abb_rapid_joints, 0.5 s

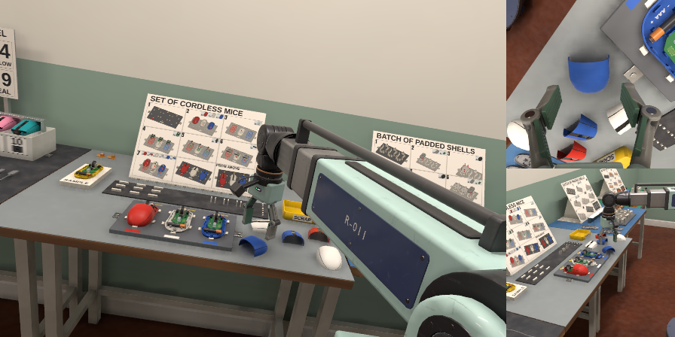R joints 72 88 65 64 0 -88 -117, 233 -559 858, 0 0 -100, 71 -71 0, 72. Torso joints 613. Camera 290 207 1275, -2 -94 -33, -99 -3 16
MoveAbsJ [72.0,88.3,64.5,64.2,0.2,-88.3,-117.0], vmax, fine, tool0;
g_MoveTo 72.2;
Set_torso [613.2];

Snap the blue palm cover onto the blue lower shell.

MoveAbsJ [72.0,85.1,65.1,64.7,0.2,-85.1,-117.5], vmax, fine, tool0;
